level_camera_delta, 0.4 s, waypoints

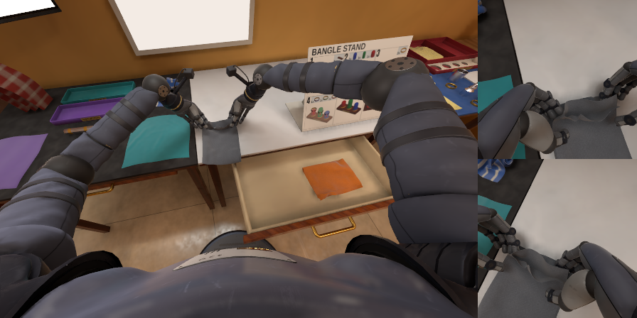R -32 479 477, -41 76 -50, -18 47 86, 25, tips 15 27 125, 21 67 126, 4 67 126, -12 67 122, -28 69 109. L -137 478 467, 58 76 -29, 18 -47 -87, 26, tips 15 -26 124, 21 -67 125, 4 -67 126, -13 -67 122, -27 -70 109. Base. Head -3 58. Camera 1302, 0 85 53, 100 0 0

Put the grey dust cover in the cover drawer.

R495499533504500500499t500500500i500500500m500500500r500500500l500500500 L492499531503499501499t500500500i500500500m500500500r500500500l500500500 B500500500
